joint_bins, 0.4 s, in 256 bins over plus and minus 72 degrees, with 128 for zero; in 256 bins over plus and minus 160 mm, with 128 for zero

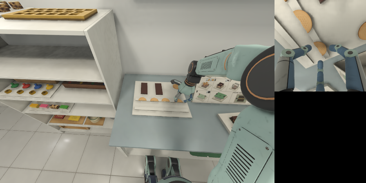R joints 7 17 101 2 51 50, 460 -57 874, 0 0 -100, 52 -85 0, 55, tips 0 -36 146, 31 18 147, -30 18 146. Torso joints 154. Base. Camera 59 216 1400, 64 5 -76, 8 -100 0

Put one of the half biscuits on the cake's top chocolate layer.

128 129 130 128 125 128 99 128 128 128 128 128 128 128 128 128 128 128 128 128
